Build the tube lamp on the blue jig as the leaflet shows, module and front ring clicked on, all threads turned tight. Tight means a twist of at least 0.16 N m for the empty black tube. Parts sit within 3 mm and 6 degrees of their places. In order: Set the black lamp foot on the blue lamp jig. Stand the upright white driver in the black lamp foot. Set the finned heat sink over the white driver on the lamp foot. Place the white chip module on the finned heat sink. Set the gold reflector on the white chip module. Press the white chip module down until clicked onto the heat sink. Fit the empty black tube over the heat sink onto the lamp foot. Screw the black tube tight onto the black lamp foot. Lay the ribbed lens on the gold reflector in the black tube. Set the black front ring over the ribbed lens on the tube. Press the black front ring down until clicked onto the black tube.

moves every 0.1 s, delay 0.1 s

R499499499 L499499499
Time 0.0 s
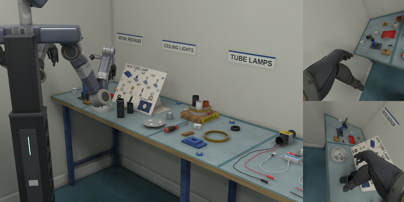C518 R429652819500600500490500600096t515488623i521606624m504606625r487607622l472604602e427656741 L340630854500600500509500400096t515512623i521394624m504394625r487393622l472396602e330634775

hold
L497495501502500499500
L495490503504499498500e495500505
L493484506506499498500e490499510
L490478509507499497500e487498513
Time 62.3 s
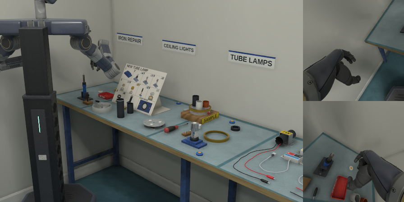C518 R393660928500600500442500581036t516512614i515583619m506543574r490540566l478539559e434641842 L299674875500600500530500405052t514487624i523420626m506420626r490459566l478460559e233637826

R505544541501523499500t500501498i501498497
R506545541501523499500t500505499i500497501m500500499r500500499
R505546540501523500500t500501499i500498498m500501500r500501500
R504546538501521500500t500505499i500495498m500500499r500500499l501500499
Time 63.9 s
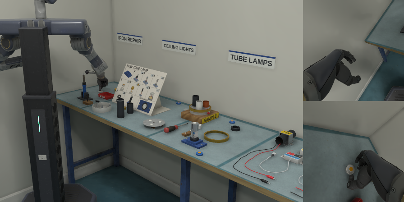C518 R397710961500600500503500600028t516517607i516577607m506544574r490540566l479539559e411638861 L299674875500600500530500405052t514487624i523420626m506420626r490459566l478460559e233637826

R500504499
R500504499
R500505498
R500505498
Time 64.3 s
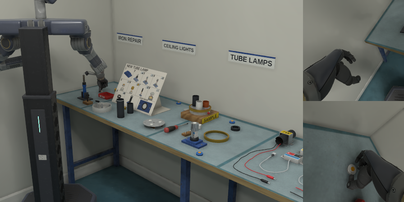C518 R397712962500600500503500600028t516517607i516577607m506544574r490540566l479539559e410637861 L299674875500600500530500405052t514487624i523420626m506420626r490459566l478460559e233637826

R500505499
R500504499
R500504499
R500504499
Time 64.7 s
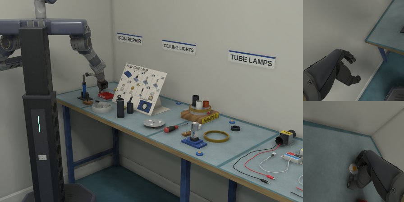C518 R397714962500600500503500600028t516517607i516577607m506544574r490540566l479539559e408637862 L299674875500600500530500405052t514487624i523420626m506420626r490459566l478460559e233637826

R500499498
hold
hold
hold
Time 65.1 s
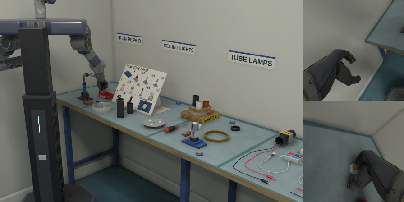C518 R397715962500600500503500600028t516517607i516577607m506544574r490540566l479539559e408637862 L299674875500600500530500405052t514487624i523420626m506420626r490459566l478460559e233637826

Rt500499500
hold
Rt500502500i500498500
Rt501512499i501489500
Ri501488500
Rt501510499i501489500
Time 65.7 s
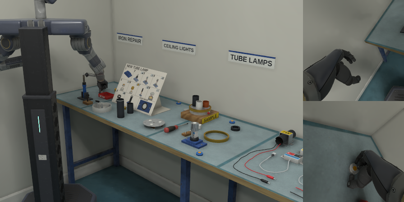C518 R397715962500600500503500600020t516522607i517571608m506544574r490540566l479539559e408637862 L299674875500600500530500405052t514487624i523420626m506420626r490459566l478460559e233637826

Rt500499500i500500499
R500501498t500498499i501498498m500500499r500500499l500500499
Rt500501498i501495497m500500497r500500497l501500497
Rt500503498
